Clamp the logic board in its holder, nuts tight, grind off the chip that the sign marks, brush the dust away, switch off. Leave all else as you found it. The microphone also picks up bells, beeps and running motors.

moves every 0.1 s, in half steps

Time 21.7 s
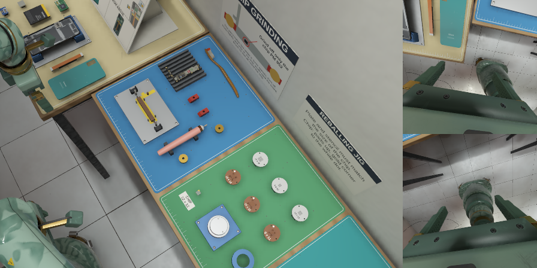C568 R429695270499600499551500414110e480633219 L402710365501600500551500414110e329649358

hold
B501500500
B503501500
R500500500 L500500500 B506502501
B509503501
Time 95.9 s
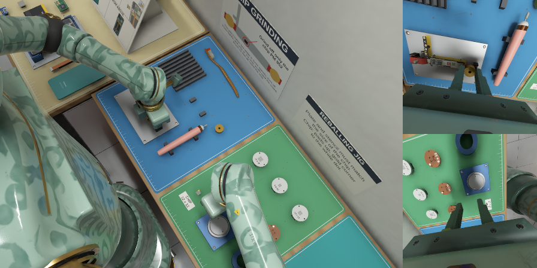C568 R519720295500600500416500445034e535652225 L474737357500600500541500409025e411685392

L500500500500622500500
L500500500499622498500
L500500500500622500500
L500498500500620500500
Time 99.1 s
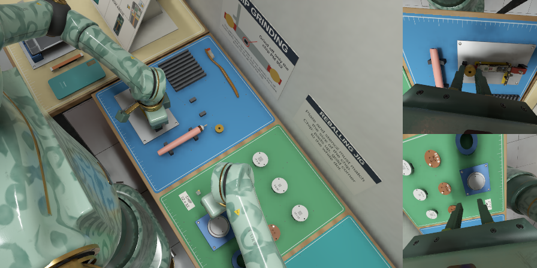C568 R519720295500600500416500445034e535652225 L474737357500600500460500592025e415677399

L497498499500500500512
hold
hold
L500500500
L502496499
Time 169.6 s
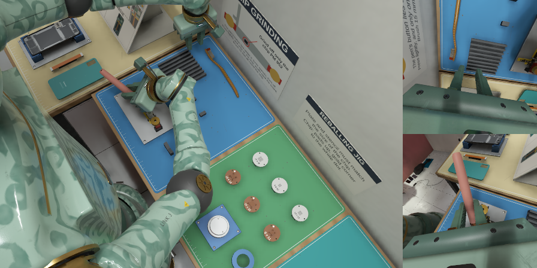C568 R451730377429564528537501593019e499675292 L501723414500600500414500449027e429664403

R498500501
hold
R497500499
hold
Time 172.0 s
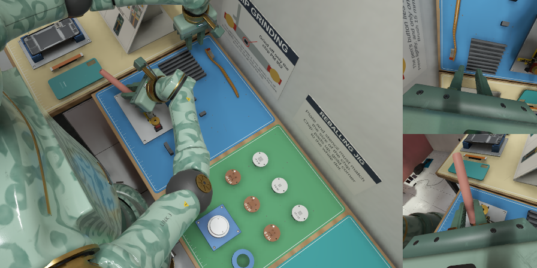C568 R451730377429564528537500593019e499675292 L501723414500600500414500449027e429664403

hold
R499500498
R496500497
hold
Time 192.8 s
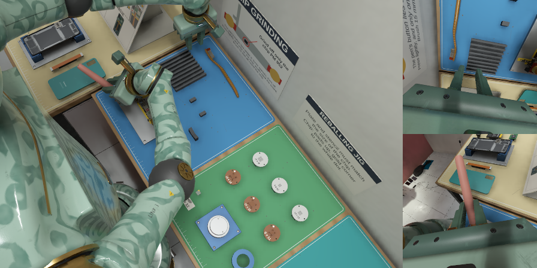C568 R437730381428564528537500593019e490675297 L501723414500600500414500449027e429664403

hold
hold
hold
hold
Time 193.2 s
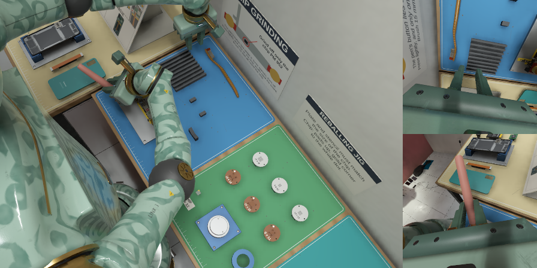C568 R437730381428564528537500593019e490675297 L501723414500600500414500449027e429664403

hold
hold
hold
hold
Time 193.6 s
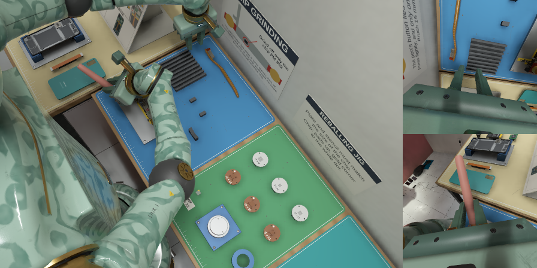C568 R437730381428564528537500593019e490675297 L501723414500600500414500449027e429664403

hold
hold
hold
hold
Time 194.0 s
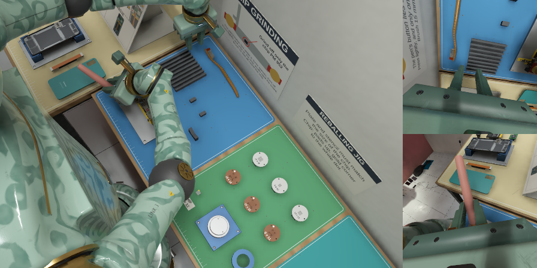C568 R437730381428564528537500593019e490675297 L501723414500600500414500449027e429664403

hold
hold
hold
hold
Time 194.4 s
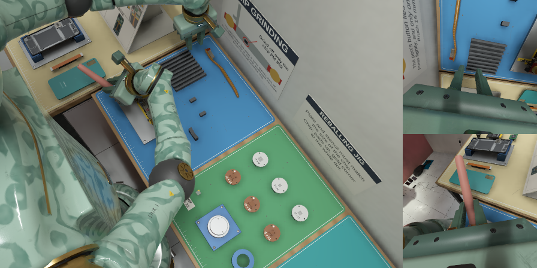C568 R437730381428564528537500593019e490675297 L501723414500600500414500449027e429664403

hold
hold
hold
hold
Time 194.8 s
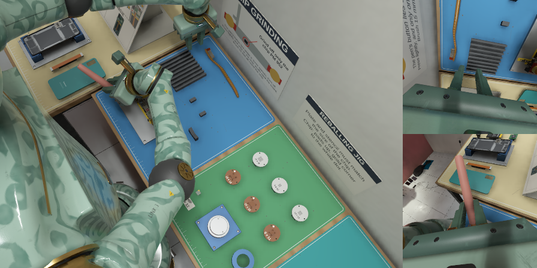C568 R437730381428564528537500593019e490675297 L501723414500600500414500449027e429664403

hold
hold
hold
hold
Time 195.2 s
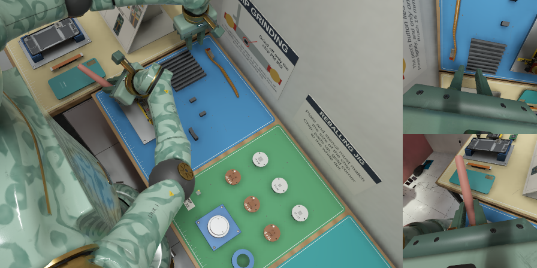C568 R437730381428564528537500593019e490675297 L501723414500600500414500449027e429664403

hold
hold
hold
hold
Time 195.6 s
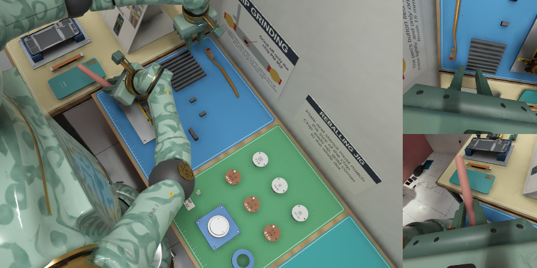C568 R437730381428564528537500593019e490675297 L501723414500600500414500449027e429664403

hold
hold
hold
hold
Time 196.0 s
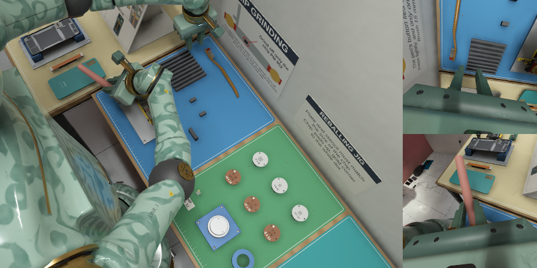C568 R437730381428564528537500593019e490675297 L501723414500600500414500449027e429664403

hold
hold
hold
hold
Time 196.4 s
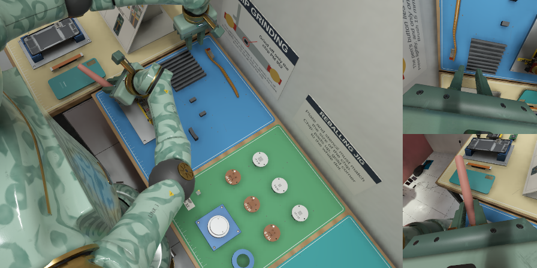C568 R437730381428564528537500593019e490675297 L501723414500600500414500449027e429664403

hold
hold
hold
hold
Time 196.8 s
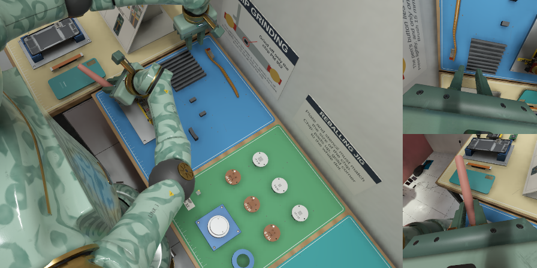C568 R437730381428564528537500593019e490675297 L501723414500600500414500449027e429664403

hold
hold
hold
hold
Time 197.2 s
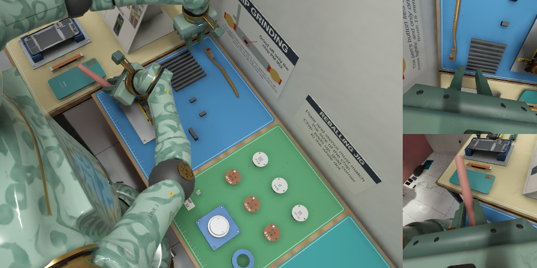C568 R437730381428564528537500593019e490675297 L501723414500600500414500449027e429664403

hold
hold
hold
hold
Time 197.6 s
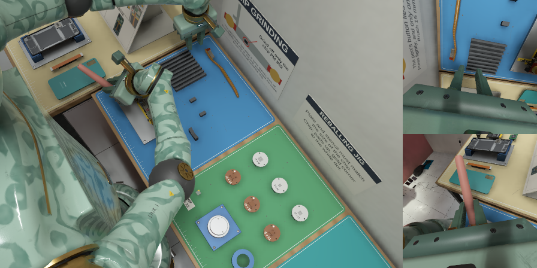C568 R437730381428564528537500593019e490675297 L501723414500600500414500449027e429664403

hold
hold
hold
hold
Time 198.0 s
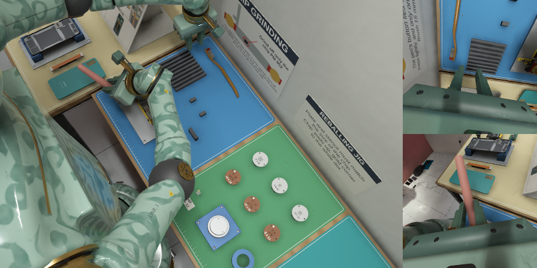C568 R437730381428564528537500593019e490675297 L501723414500600500414500449027e429664403

hold
hold
hold
hold
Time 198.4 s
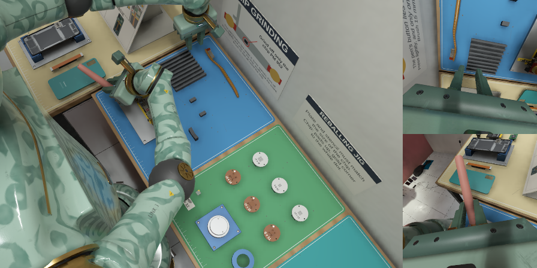C568 R437730381428564528537500593019e490675297 L501723414500600500414500449027e429664403

hold
hold
hold
hold
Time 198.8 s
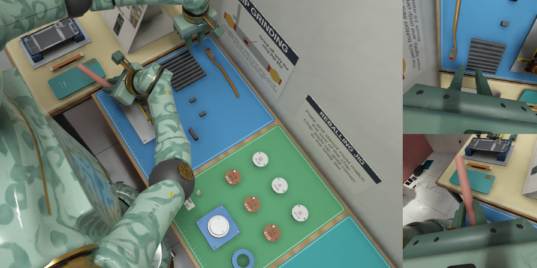C568 R437730381428564528537500593019e490675297 L501723414500600500414500449027e429664403

hold
hold
hold
hold
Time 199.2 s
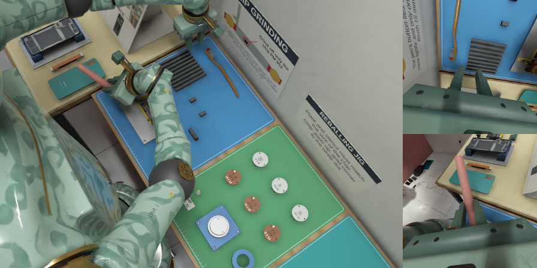C568 R437730381428564528537500593019e490675297 L501723414500600500414500449027e429664403

hold
hold
hold
hold
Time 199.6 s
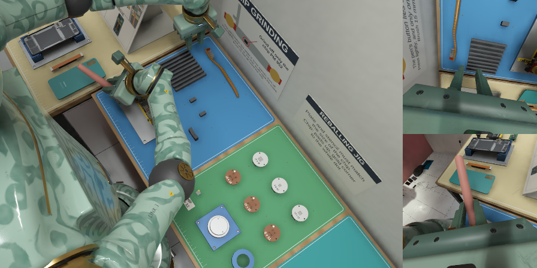C568 R437730381428564528537500593019e490675297 L501723414500600500414500449027e429664403

hold
hold
hold
hold
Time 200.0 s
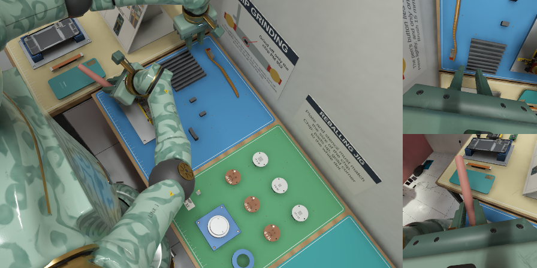C568 R437730381428564528537500593019e490675297 L501723414500600500414500449027e429664403

hold
hold
hold
hold
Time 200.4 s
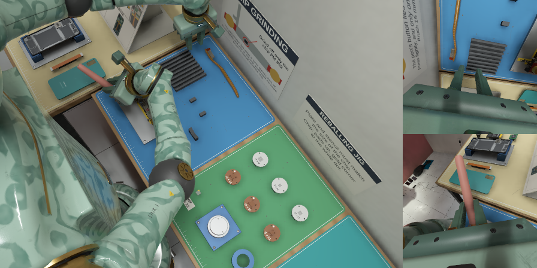C568 R437730381428564528537500593019e490675297 L501723414500600500414500449027e429664403

hold
hold
hold
hold
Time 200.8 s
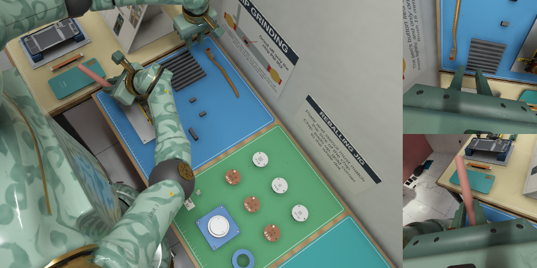C568 R437730381428564528537500593019e490675297 L501723414500600500414500449027e429664403

hold
hold
hold
hold
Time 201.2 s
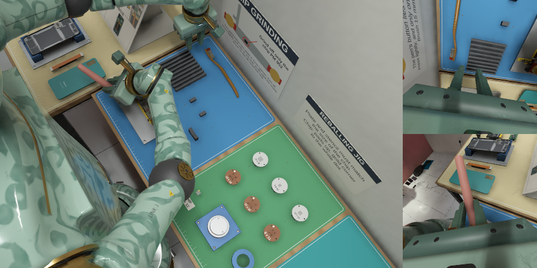C568 R437730381428564528537500593019e490675297 L501723414500600500414500449027e429664403

hold
hold
hold
hold
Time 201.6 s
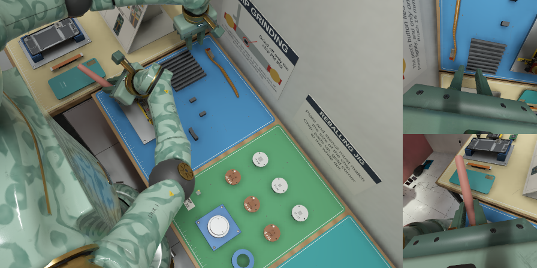C568 R437730381428564528537500593019e490675297 L501723414500600500414500449027e429664403

hold
hold
hold
hold
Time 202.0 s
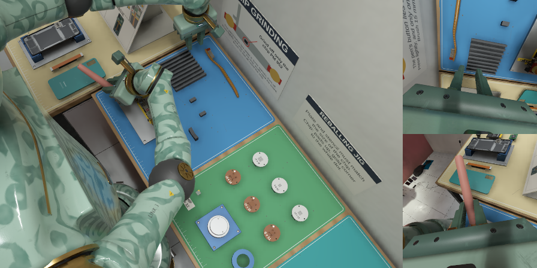C568 R437730381428564528537500593019e490675297 L501723414500600500414500449027e429664403

hold
hold
hold
hold
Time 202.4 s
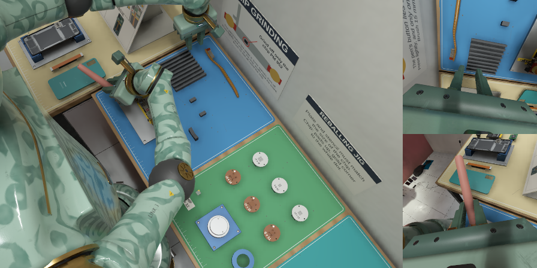C568 R437730381428564528537500593019e490675297 L501723414500600500414500449027e429664403

hold
hold
hold
hold
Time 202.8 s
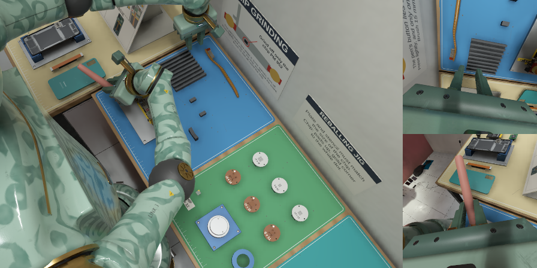C568 R437730381428564528537500593019e490675297 L501723414500600500414500449027e429664403

hold
hold
hold
hold
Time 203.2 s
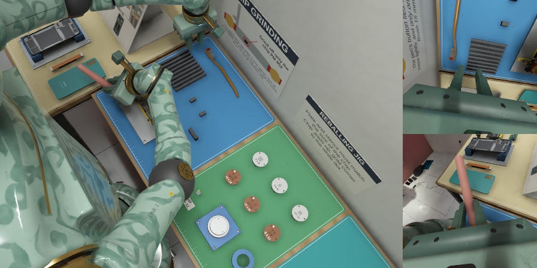C568 R437730381428564528537500593019e490675297 L501723414500600500414500449027e429664403

hold
hold
hold
hold
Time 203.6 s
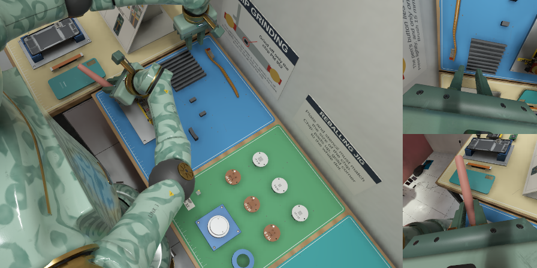C568 R437730381428564528537500593019e490675297 L501723414500600500414500449027e429664403

hold
hold
hold
hold
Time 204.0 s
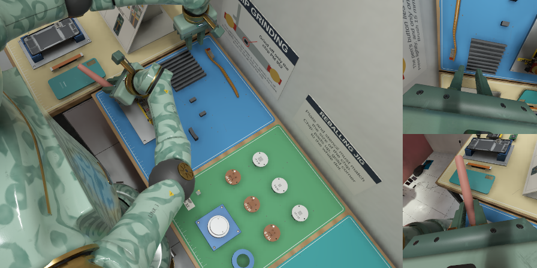C568 R437730381428564528537500593019e490675297 L501723414500600500414500449027e429664403

hold
hold
hold
hold
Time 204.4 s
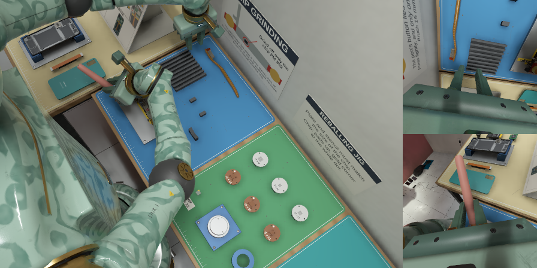C568 R437730381428564528537500593019e490675297 L501723414500600500414500449027e429664403

hold
hold
hold
hold
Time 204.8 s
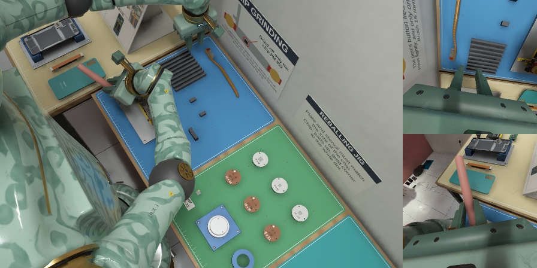C568 R437730381428564528537500593019e490675297 L501723414500600500414500449027e429664403

hold
hold
hold
hold
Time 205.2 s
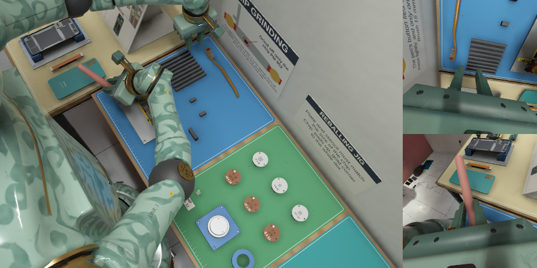C568 R437730381428564528537500593019e490675297 L501723414500600500414500449027e429664403

hold
hold
hold
hold
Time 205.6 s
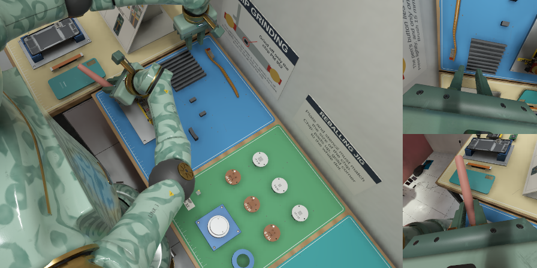C568 R437730381428564528537500593019e490675297 L501723414500600500414500449027e429664403

hold
hold
hold
hold
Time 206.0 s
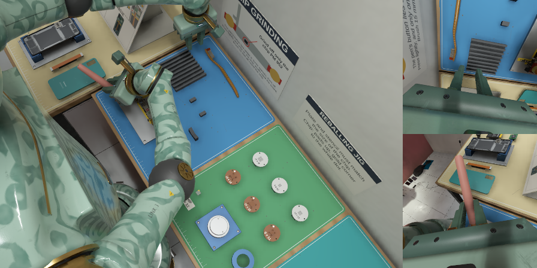C568 R437730381428564528537500593019e490675297 L501723414500600500414500449027e429664403

hold
hold
hold
hold
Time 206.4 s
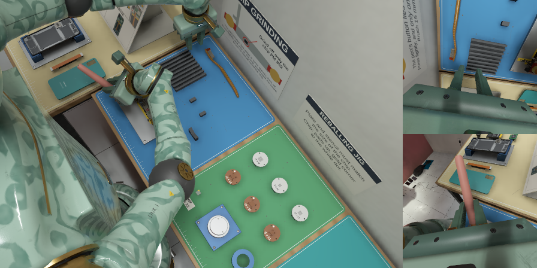C568 R437730381428564528537500593019e490675297 L501723414500600500414500449027e429664403

hold
hold
hold
hold
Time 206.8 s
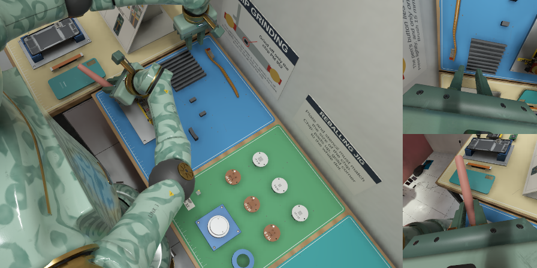C568 R437730381428564528537500593019e490675297 L501723414500600500414500449027e429664403

hold
R518494495505502509500
R537488489508502518500
R549486482509500525500
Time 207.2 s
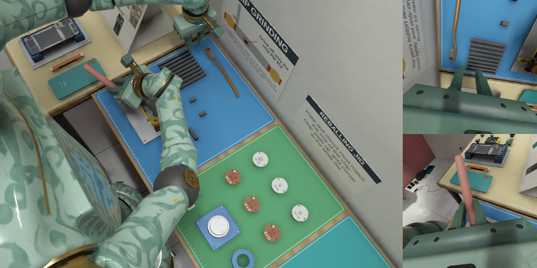C568 R442728380424557531537500593019e492676295 L501723414500600500414500449027e429664403

R549484482510498526500
R541486487510500522500
R529490491506500515500
R515494494502500508500
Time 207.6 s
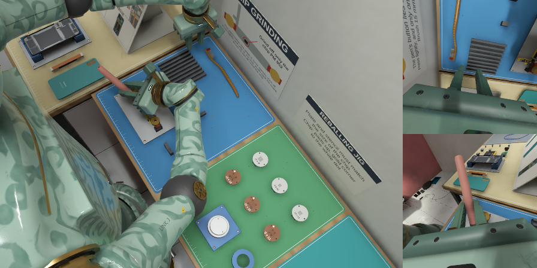C568 R450726377417544533537500593019e496678290 L501723414500600500414500449027e429664403

R506496499502500503500
R500500500
hold
hold
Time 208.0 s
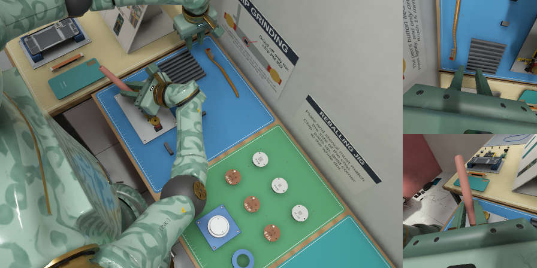C568 R450726377416543534537500593019e496678290 L501723414500600500414500449027e429664403

hold
hold
hold
hold
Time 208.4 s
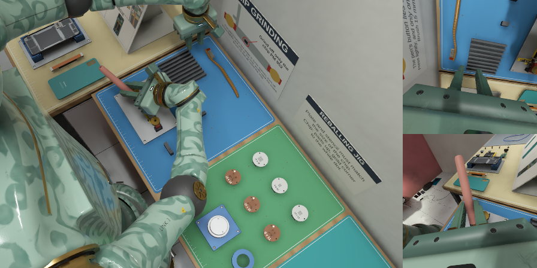C568 R450726377416543533537500593019e496678290 L501723414500600500414500449027e429664403

hold
hold
hold
hold
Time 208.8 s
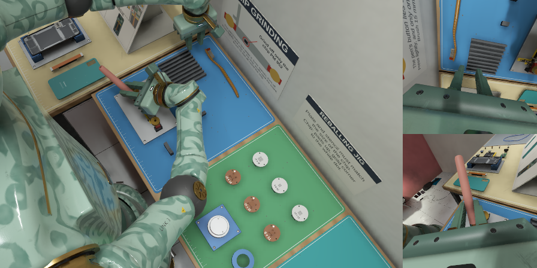C568 R450726377416543533537500593019e496678290 L501723414500600500414500449027e429664403

hold
hold
hold
hold
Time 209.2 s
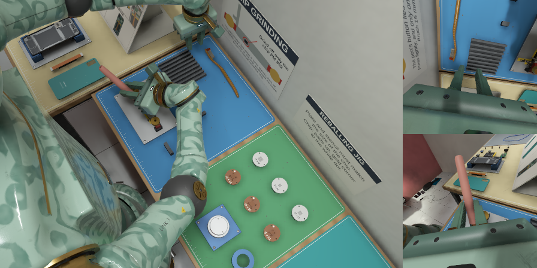C568 R450726377416543533537500593019e496678290 L501723414500600500414500449027e429664403

hold
hold
hold
hold
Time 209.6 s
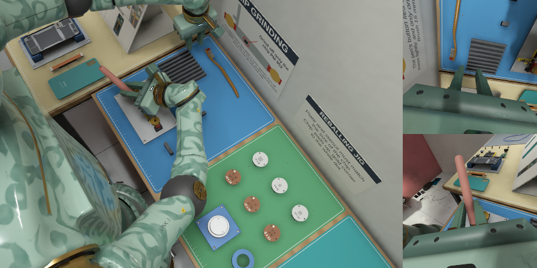C568 R450726377416543533537500593019e496678290 L501723414500600500414500449027e429664403

hold
hold
hold
hold
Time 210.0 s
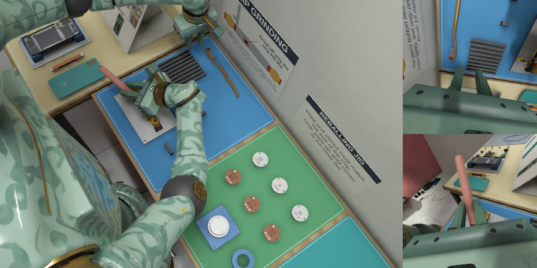C568 R450726377416543533537500593019e496678290 L501723414500600500414500449027e429664403

hold
hold
hold
hold
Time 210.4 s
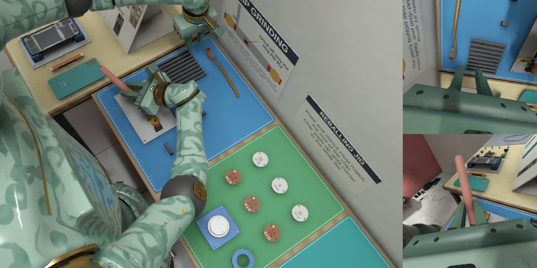C568 R450726377416543533537500593019e496678290 L501723414500600500414500449027e429664403

hold
hold
hold
hold
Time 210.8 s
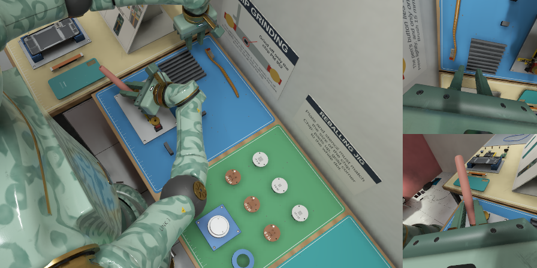C568 R450726377416543533537500593019e496678290 L501723414500600500414500449027e429664403

hold
hold
hold
hold
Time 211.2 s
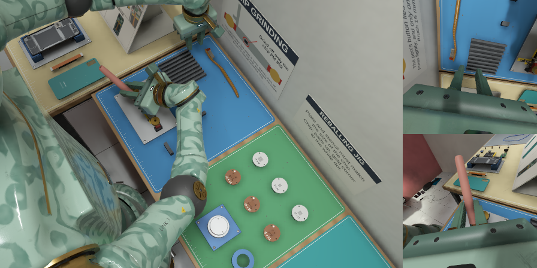C568 R450726377416543533537500593019e496678290 L501723414500600500414500449027e429664403

hold
hold
hold
hold
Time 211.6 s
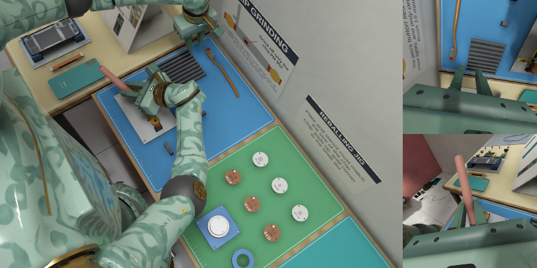C568 R450726377416543533537500593019e496678290 L501723414500600500414500449027e429664403

hold
hold
hold
hold
